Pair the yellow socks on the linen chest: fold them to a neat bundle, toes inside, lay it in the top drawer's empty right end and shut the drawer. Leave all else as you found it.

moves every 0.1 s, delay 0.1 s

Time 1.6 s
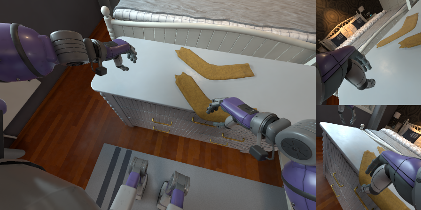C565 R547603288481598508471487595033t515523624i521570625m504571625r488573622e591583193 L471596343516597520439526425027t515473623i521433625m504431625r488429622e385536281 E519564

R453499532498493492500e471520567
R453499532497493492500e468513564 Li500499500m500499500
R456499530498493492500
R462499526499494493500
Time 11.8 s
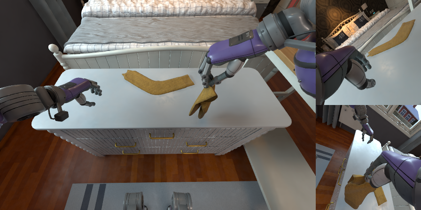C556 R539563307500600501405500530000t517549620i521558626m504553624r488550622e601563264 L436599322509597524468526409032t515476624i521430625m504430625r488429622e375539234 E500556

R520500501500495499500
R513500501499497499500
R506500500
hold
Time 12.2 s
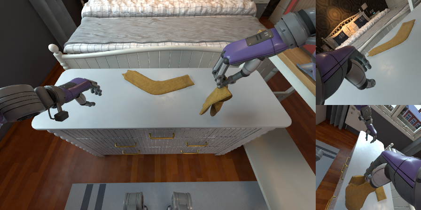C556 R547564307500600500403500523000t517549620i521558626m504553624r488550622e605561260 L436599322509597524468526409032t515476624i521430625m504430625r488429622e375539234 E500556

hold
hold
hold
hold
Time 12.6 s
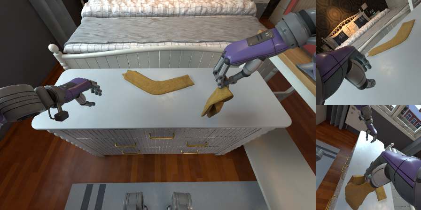C556 R547564307500600500403501523000t517549620i521558626m504553624r488550622e606561260 L436599322509597524468526409032t515476624i521430625m504430625r488429622e375539234 E500556

hold
hold
hold
hold
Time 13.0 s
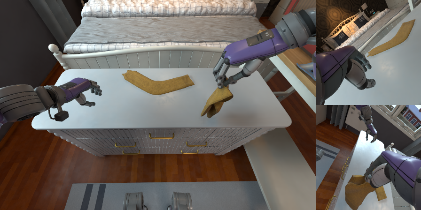C556 R547564307501600500403501523000t517549620i521558626m504553624r488550622e606561260 L436599322509597524468526409032t515476624i521430625m504430625r488429622e375539234 E500556

hold
hold
hold
hold
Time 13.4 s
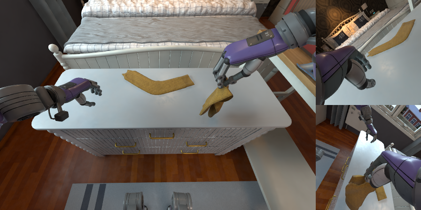C556 R547564307501600500403501523000t517549620i521558626m504553624r488550622e605561260 L436599322509597524468526409032t515476624i521430625m504430625r488429622e375539234 E500556

hold
hold
hold
hold
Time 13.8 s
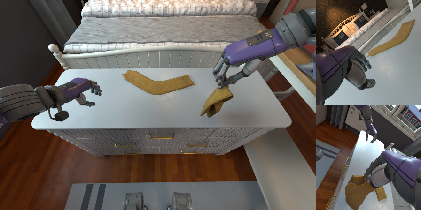C556 R547564307501600500403501523000t517549620i521558626m504553624r488550622e605561260 L436599322509597524468526409032t515476624i521430625m504430625r488429622e375539234 E500556

hold
hold
hold
hold
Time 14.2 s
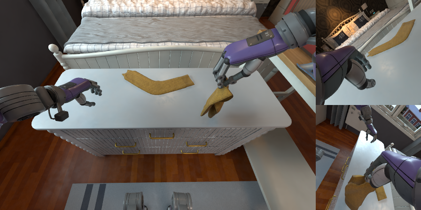C556 R547564307501600500403501523000t517549620i521558626m504553624r488550622e605561260 L436599322509597524468526409032t515476624i521430625m504430625r488429622e375539234 E500556

R497502501
R493505502500500499500
R486508503500500497500
R480511504499500496500
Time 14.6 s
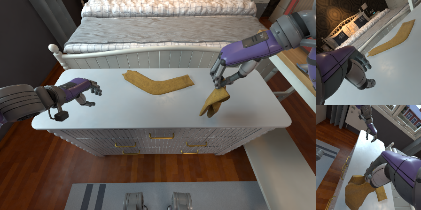C556 R545565308502600500403502524000t517549620i521558626m504553624r488550622e605562261 L436599322509597524468526409032t515476624i521430625m504430625r488429622e375539234 E500556

R473516506499500495500
R468519508499500495500
R463522509498500494500
R459524510498500493500
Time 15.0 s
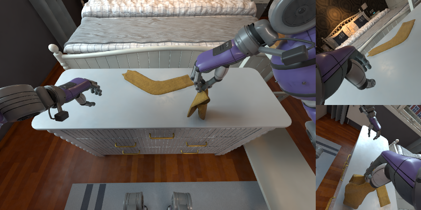C556 R532572310509600498403510524000t517549620i521558626m504553624r488550622e597564268 L436599322508597524468526409032t515476624i521430625m504430625r488429622e375539234 E500556

R458525510499500493500
R459525509499500493500
R460526509499500493500
R462526509499501494500
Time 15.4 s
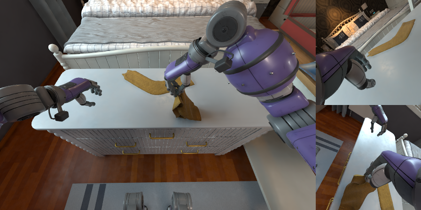C556 R515584315521598495405521523000t517550620i521558626m504553624r488550622e583567277 L436599322508597524468526409032t515476624i521430625m504430625r488429622e375539234 E500556

R465526509499501495500
R466527508499502496500
R468527508500502496500
R470527507500503497500
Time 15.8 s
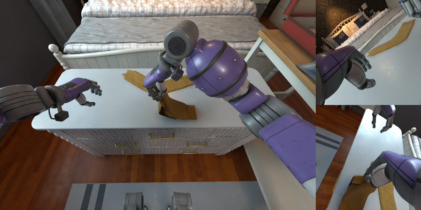C556 R500595318528596492408529525000t517550620i521558626m504553624r488550622e568570283 L436599322508597524468526409032t515476624i521430625m504430625r488429622e375539234 E500556

R470527507499503497500
R472527507499503497500
R473525507500503497500
R476523506500502498500
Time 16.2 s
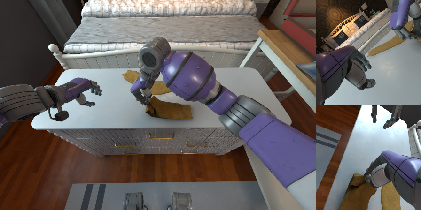C556 R487607321533594489411535528000t517550620i521558626m504553624r488550622e555572284 L436599322508597524468526409032t515476624i521430625m504430625r488429622e375539234 E500556

R480519504500502499500
R484515503500502499500
R489510503500501499500
R494506502
